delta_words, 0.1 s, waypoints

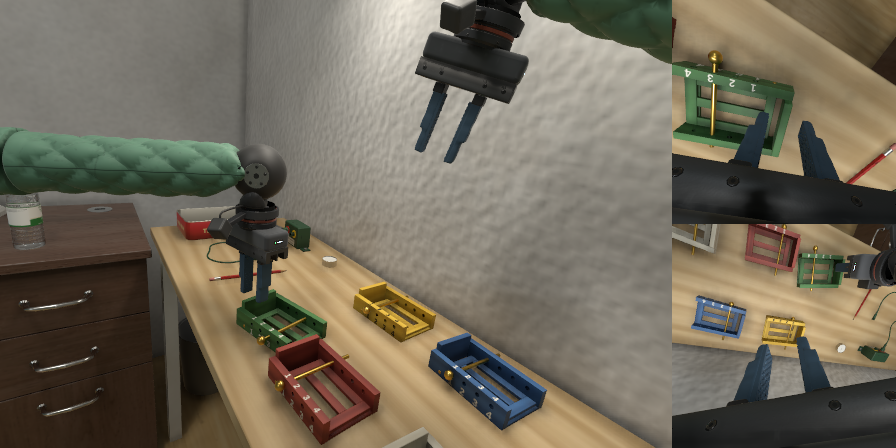R 132 16 452, -18 97 17, -88 -24 42, 29. L -116 293 550, -1 100 0, -76 0 65, 34. Camera 350, 3 28 96, 100 -10 0

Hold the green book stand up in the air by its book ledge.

R right 1 up 1 near 1 ccw 1 tipright 1 L down 30 near 1
